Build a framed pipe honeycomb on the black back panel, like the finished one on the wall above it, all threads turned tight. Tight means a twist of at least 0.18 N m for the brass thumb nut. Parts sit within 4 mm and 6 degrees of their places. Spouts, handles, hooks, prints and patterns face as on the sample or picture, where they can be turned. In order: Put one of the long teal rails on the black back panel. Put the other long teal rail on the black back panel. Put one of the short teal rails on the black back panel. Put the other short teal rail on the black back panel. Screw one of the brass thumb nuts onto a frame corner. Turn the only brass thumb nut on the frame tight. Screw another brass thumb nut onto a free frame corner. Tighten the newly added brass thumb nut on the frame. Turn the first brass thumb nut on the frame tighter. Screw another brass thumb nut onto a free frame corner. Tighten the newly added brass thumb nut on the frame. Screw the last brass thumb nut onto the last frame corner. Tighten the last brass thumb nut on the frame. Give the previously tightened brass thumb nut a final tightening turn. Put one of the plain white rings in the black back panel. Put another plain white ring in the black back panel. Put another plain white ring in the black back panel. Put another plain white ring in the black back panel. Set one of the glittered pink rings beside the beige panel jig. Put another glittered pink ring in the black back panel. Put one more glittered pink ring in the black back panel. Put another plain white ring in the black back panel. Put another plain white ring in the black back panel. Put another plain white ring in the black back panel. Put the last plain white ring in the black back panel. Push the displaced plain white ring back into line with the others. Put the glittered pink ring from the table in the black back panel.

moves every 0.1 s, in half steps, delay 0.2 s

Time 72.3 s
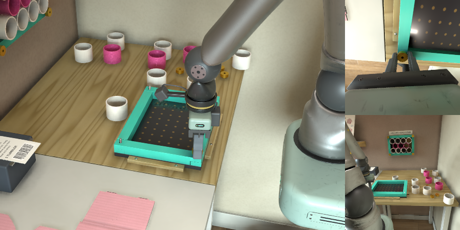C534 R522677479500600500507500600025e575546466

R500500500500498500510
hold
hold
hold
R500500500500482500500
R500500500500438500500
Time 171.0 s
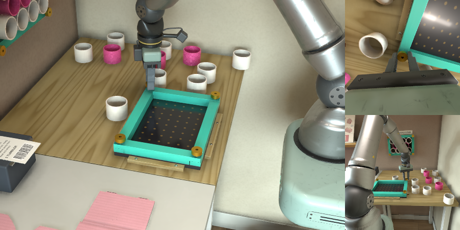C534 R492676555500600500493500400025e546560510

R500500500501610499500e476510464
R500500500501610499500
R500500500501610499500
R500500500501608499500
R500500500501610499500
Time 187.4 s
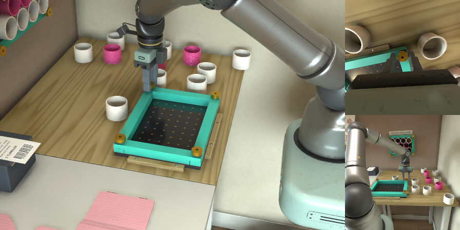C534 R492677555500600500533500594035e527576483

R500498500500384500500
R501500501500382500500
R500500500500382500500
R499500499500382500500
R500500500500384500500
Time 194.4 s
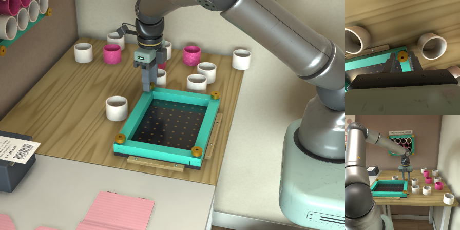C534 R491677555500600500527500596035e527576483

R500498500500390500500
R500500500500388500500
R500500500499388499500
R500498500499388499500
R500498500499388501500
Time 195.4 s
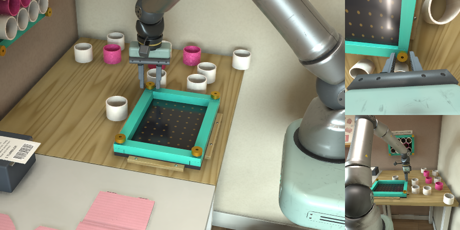C534 R492677555500600500404500474035e539564500

R500500500500388500500
R500500500500388500500
R500500500500388500500
R500500500499388499500
R500500500499388499500
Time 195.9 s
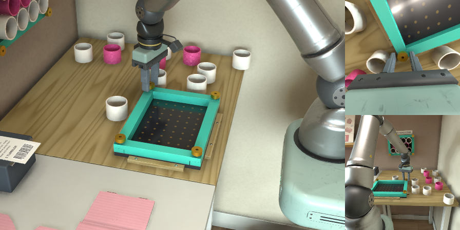C534 R491677555500600500467500406035e544561509

R500500500500388500500
R500500500499388501500e516496524
R500500500500388500500
R500500500500388500500
R500500500500388500500
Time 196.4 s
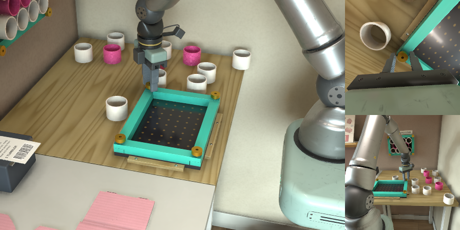C534 R491677555500600500566500425035e549560516

R500500500500388500500
R500500500500406500500
R501500501499448501500
R500500500
hold
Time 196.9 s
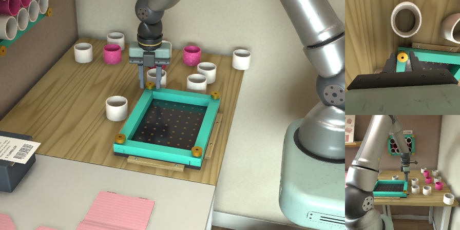C534 R492677555500600500600500503035e553560523

hold
R500500500500502500484
hold
hold
hold
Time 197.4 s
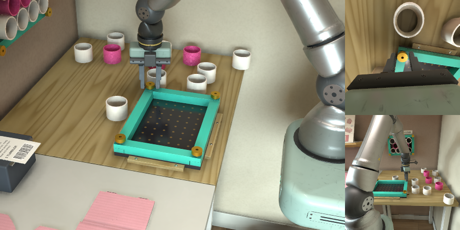C534 R492677555500600500600500502025e553560524

R500500500501516499500
R500500500501560499500
R500500500500596500500
R500500500500608500500
R500500500500610500500
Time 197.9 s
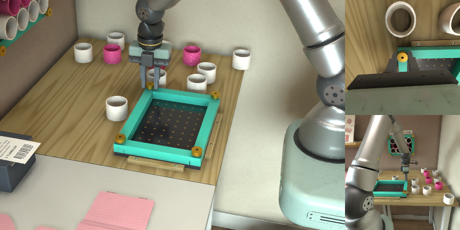C534 R492677555500600500593500462025e552560521

R500500500500610500500
R500500500500610500500e478504465
R500500500500610500500
R500500500500610500500
R500500500500610500500
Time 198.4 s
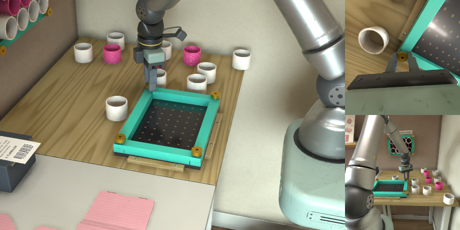C534 R492677555499600500514500401025e547560512

R500500500500610500500
R500500500500610500500
R500500500500610500500
R500500500500610500500
R500500500500610500500
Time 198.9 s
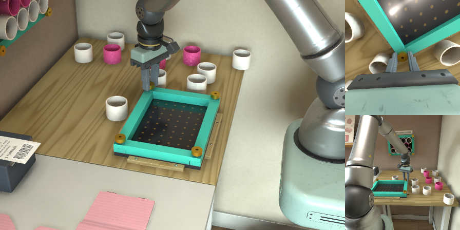C534 R492677555500600500415500447025e542562504

R500500500500610500500e475518465
R500500500500610500500
R500500500500610500500
R500500500500610500500
R500500500500610500500
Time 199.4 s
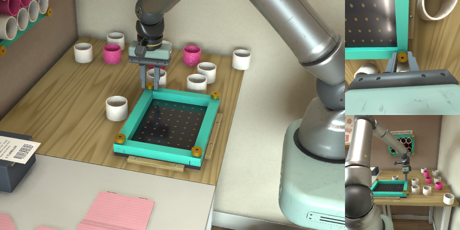C534 R492677555500600500411500546025e536566495

R500500500500610500500
R500500500500610500500
R500500500500608500500e474530467
R500500500500600500500
R500500500500588500500
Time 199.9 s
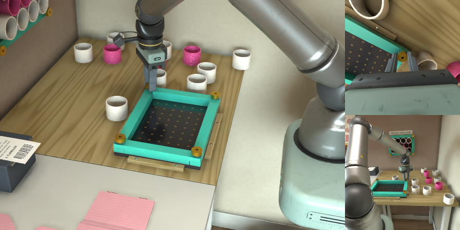C534 R492677555500600500490500599025e530572487

R499500501500576500504
R501500501500558500500
R500500500501532499500
hold
hold
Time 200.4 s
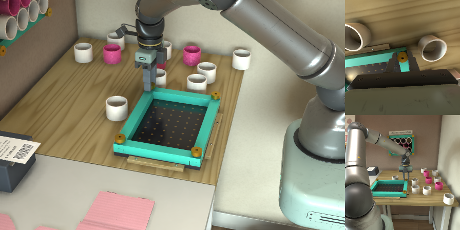C534 R491677555500600500535500594025e526577482

R500500500500506500504
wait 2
R501500499500504500512
hold
R500500500
hold
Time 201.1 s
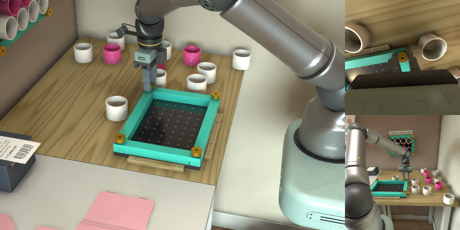C534 R492677555500600500537500593037e526577482

R500496500
R500482500
R503468500500498500500
R506462500500490500500
R514464497500474500500
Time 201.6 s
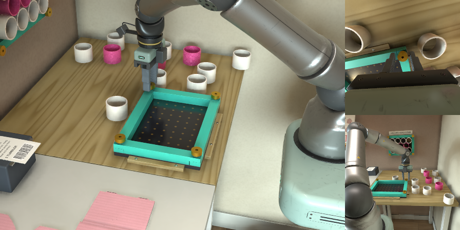C534 R492673555500600500537500593037e528575482

R524480492500452500500
R534494491500434500500
R541500492500424500500e536464512
R545500490500420500500
R544500489500418500500
